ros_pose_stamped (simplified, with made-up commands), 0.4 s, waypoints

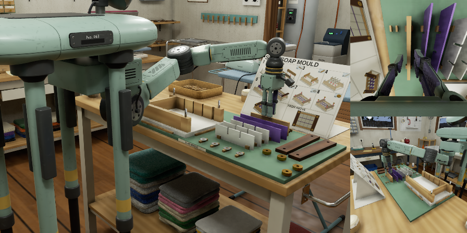R 753 -254 934, 1 0 -100, -100 10 -1, 27. Base. Camera -531 -917 1354, 71 64 -31, 67 -74 1
pose: {position: {x: 0.7535, y: -0.2540, z: 0.9341}, orientation: {x: -0.672, y: 0.740, z: -0.001, w: 0.003}}
gripper: {position: 0.0272}
base: {forward: 0.0000, left: 0.0000, turn_left: 0.000}

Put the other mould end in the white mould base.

pose: {position: {x: 0.7544, y: -0.2535, z: 0.9032}, orientation: {x: -0.672, y: 0.740, z: -0.001, w: 0.003}}
base: {forward: -0.0001, left: -0.0001, turn_left: 0.000}
